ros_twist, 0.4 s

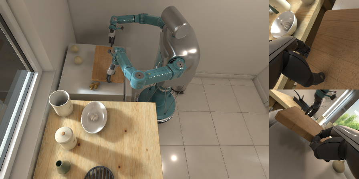R 547 -203 923, 8 45 -89, 16 88 46, 0, tips 32 78 95, 27 93 125, 5 40 64. L 522 163 954, -11 -17 -98, -48 -85 20, 62, tips 16 -26 123, 17 -106 122, 2 -99 125. Camera 492 1008 2086, -11 -54 -84, -99 3 11

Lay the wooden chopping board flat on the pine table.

right_twist: {linear: {x: -0.005, y: 0.187, z: 0.062}, angular: {x: 0.00, y: 0.00, z: 0.00}}
right_gripper: {position: 0.000}
right_thumb: {thumb_x: 0.000, thumb_y: 0.000, thumb_z: 0.000}
right_index: {index_x: -0.002, index_y: -0.002, index_z: 0.003}
right_middle: {middle_x: 0.000, middle_y: 0.000, middle_z: 0.000}
left_twist: {linear: {x: -0.003, y: 0.179, z: 0.062}, angular: {x: 0.00, y: 0.00, z: 0.00}}
left_gripper: {position: 0.067}
left_thumb: {thumb_x: 0.000, thumb_y: 0.026, thumb_z: 0.000}
left_index: {index_x: 0.000, index_y: -0.018, index_z: -0.001}
left_middle: {middle_x: 0.002, middle_y: -0.008, middle_z: 0.000}
